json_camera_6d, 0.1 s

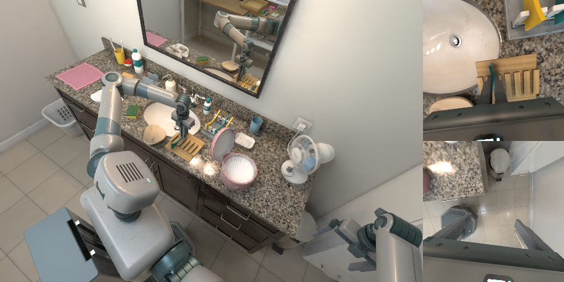R 424 377 691, -11 60 79, 67 63 -39, 128. L -171 -34 1199, -10 60 79, 83 49 -26, 7. Base. Camera 984, 10 -60 -80
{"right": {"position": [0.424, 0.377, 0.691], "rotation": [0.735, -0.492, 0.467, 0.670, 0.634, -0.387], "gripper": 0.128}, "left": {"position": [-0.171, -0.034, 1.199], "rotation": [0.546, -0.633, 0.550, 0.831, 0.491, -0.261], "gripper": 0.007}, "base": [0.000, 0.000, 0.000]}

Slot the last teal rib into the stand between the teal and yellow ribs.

{"right": {"position": [0.424, 0.377, 0.691], "rotation": [0.735, -0.491, 0.467, 0.670, 0.634, -0.386], "gripper": 0.128}, "left": {"position": [-0.164, -0.031, 1.196], "rotation": [0.546, -0.632, 0.550, 0.831, 0.491, -0.262], "gripper": 0.000}, "base": [0.000, 0.000, 0.000]}
